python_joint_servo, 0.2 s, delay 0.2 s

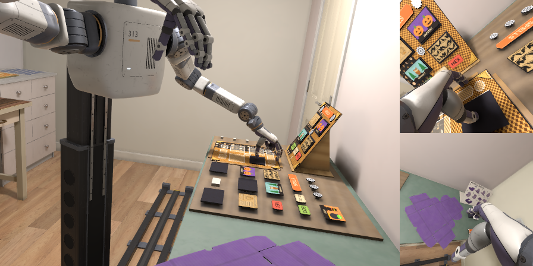R joints 108 66 -76 122 -98 91 -125, 478 -260 478, 0 0 -100, 100 0 0, 96, tips 15 -12 123, 21 106 124, 4 106 125, -13 107 122, -28 104 102. L joints -43 53 25 94 43 -32 27, 345 619 36, 5 2 -100, -89 -45 -5, 75, tips 15 -2 124, 24 -91 125, 6 -91 125, -10 -41 66, -22 -39 59. Torso joints 799. Base. Camera 884 -794 517, -52 81 -26, 82 56 10
right.servo_j([1.879, 1.151, -1.324, 2.136, -1.719, 1.591, -2.174])
right.gripper.move(0.096)
right.move_thumb(0.015, -0.012, 0.123)
right.move_index(0.021, 0.106, 0.124)
right.move_middle(0.004, 0.106, 0.125)
right.move_ring(-0.013, 0.107, 0.122)
right.move_little(-0.028, 0.104, 0.102)
left.servo_j([-0.756, 0.932, 0.436, 1.644, 0.744, -0.565, 0.478])
left.gripper.move(0.075)
left.move_thumb(0.015, -0.002, 0.124)
left.move_index(0.024, -0.091, 0.125)
left.move_middle(0.006, -0.091, 0.125)
left.move_ring(-0.010, -0.041, 0.066)
left.move_little(-0.022, -0.039, 0.059)
torso.move(0.799)
base.move(0.000, 0.000, 0.000)

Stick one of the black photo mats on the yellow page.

right.servo_j([1.879, 1.144, -1.325, 2.133, -1.721, 1.592, -2.171])
left.servo_j([-0.709, 0.933, 0.391, 1.597, 0.739, -0.533, 0.468])
left.move_index(0.024, -0.092, 0.125)
left.move_middle(0.006, -0.092, 0.125)
left.move_ring(-0.010, -0.040, 0.065)
left.move_little(-0.021, -0.039, 0.059)
